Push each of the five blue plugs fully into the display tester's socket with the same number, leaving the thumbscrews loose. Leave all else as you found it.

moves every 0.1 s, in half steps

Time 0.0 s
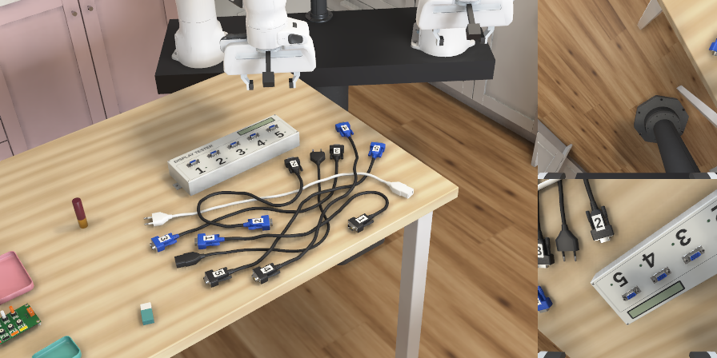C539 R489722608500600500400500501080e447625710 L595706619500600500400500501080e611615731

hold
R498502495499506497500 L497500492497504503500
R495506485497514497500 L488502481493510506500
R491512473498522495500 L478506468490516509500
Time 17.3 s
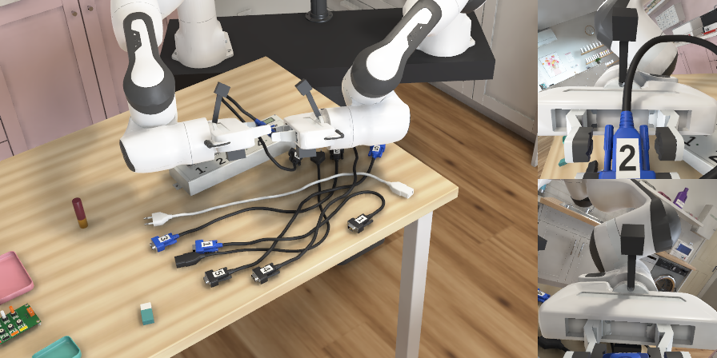C539 R487720568596500527524456413047e422690668 L488724566402494482481541589034e596685667

R502500501500500500460
R500500500500500500460
R500500500500500500460
hold
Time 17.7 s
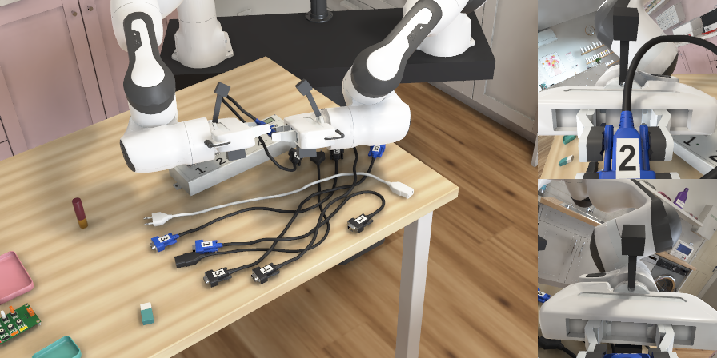C539 R487720568596500527524456413030e422690668 L488724566402494482481541589034e596685667

R500500500500500500469
hold
L500500500499502502513
hold
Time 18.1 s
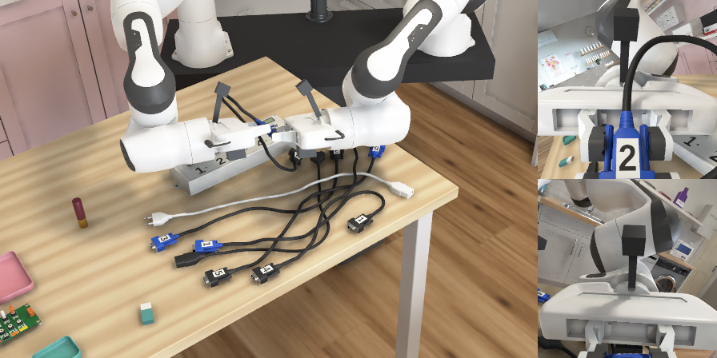C539 R487720568596500526524456413030e422690668 L488724566402493483482541589034e596686667

L499500502500500500500
hold
hold
hold
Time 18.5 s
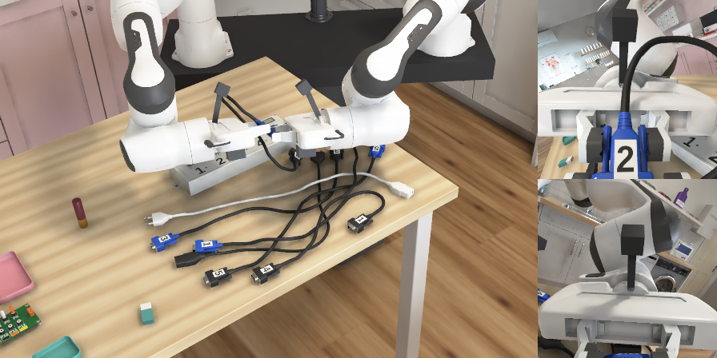C539 R487720568596500527524456413030e422690668 L488724566402493483481541589047e596685667

L504498500
L514488508
L530476516501500496500
R495496502503506503500 L549464518502500488500
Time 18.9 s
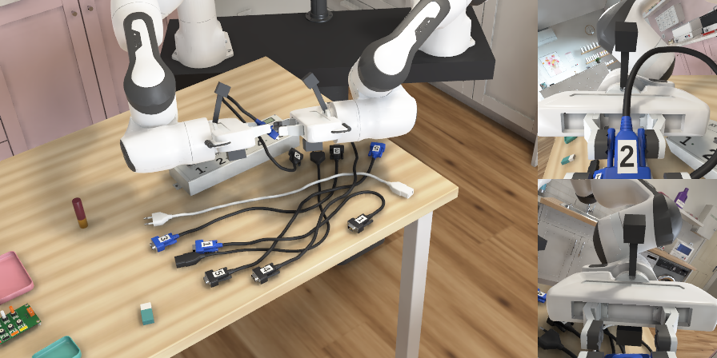C539 R487720568597500526523456413030e422690668 L493721569402495482482541589047e601680667

R489496507507514505500 L562458517503502480500
R481498512512522509500 L561460508504502472500
R477506515514528514500e461396535 L555472495506502466500
R472508517516532515500 L543482488506502466500
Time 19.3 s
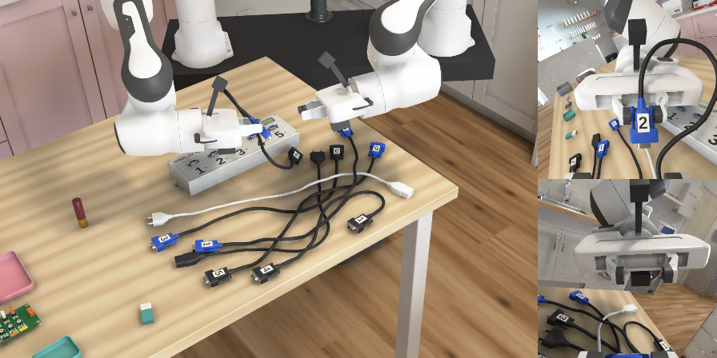C539 R483720570600505508509466406030e413673673 L506714569403517483491540591047e608663672

R474508518516532515500 L541484483505500465500
R472512517516530515500 L531488480505500465500
R474510518516530515500 L530490477504500467500
R477510517518530515500 L529496475504500467500
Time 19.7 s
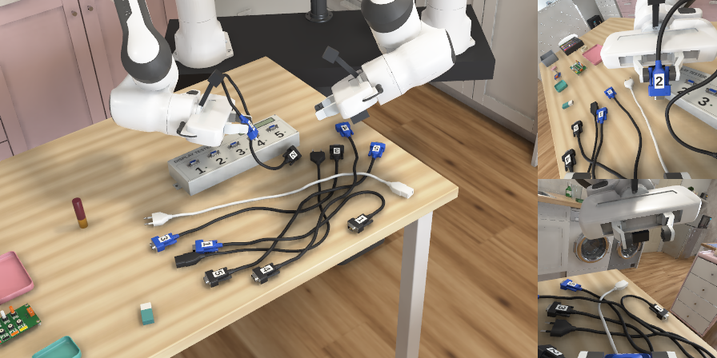C539 R477723574598515484488478403030e409655682 L514712565410541485502537593047e604657675

R476512519518530513500 L524496477505500470500
R474512518517530513500 L515496482504498478500
R474514518516530515500 L509498486501498485500
R477514517516530515500 L507500494499500491500
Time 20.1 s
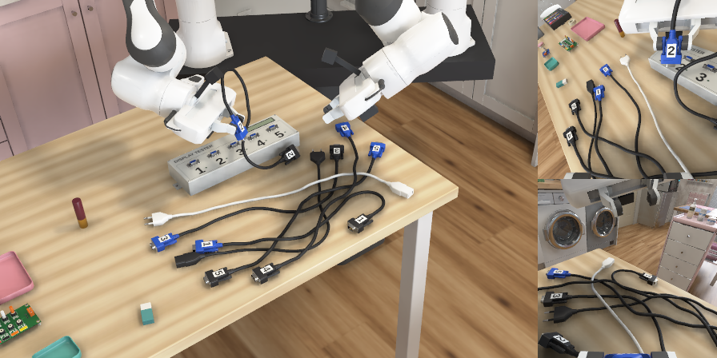C539 R472726578591526467469488406030e410644690 L517711561417554486506534594047e600657676

R475514516517530513500
R474514518517530513500
R474514518517530513500 L498500499
R477516517517528513500
